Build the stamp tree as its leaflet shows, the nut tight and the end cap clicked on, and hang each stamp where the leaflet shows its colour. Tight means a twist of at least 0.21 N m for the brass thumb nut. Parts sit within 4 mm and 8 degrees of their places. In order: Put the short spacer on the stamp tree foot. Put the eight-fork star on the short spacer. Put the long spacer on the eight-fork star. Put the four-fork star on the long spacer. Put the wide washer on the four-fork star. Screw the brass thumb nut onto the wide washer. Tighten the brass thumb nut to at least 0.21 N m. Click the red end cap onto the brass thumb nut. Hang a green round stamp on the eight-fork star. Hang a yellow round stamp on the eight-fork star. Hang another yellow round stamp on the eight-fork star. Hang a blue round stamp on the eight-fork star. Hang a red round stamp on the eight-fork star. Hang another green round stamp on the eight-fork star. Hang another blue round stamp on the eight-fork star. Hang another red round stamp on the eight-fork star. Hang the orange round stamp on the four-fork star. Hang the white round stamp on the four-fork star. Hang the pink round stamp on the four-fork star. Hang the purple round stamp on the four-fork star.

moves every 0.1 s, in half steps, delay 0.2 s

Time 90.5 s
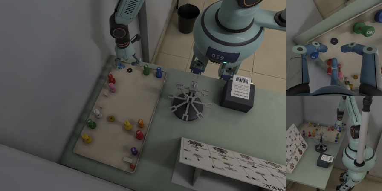C563 R465709400500600500528500404038t500473633i523513633m477514633e515575406

R500544500
R500528500
R500518500
R500510500
hold
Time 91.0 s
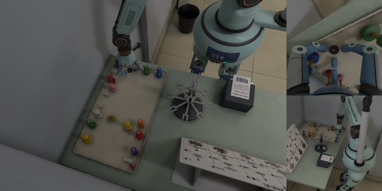C563 R465723400501600500528499404038t500473633i523513633m477514633e509585405

hold
Rt500505500i496498500m504497500
hold
Ri496497500m504497500
Rt500503500i496497500m505498500
Rt500503500i496497500m505498500
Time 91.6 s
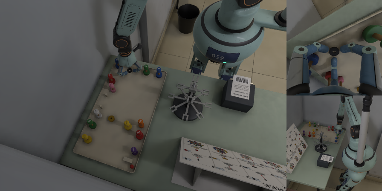C563 R465724400500600500528500404032t500477633i521512633m479512633e508586405

Rt500503500i496498500m505498500
Rt500503500i495498500m504497500
Rt500504500i498499500m502499500
Rt500501499i497499498m503498498
Rt500502497i495497496m505497496
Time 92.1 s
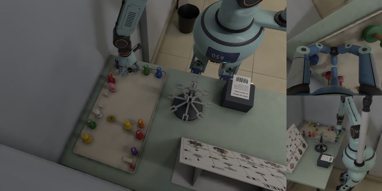C563 R465724400500600500528499404021t500480633i516509633m485509633e508586405

hold
hold
Ri495498497
hold
hold
R500494500
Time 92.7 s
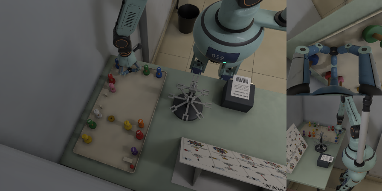C563 R465724400500600500528499404021t500480632i516509633m485508633e508586405

R500488500
R500478500
R502464497500498500500
R512444479500496500500
R524432460500494500500
R537430450500494500500
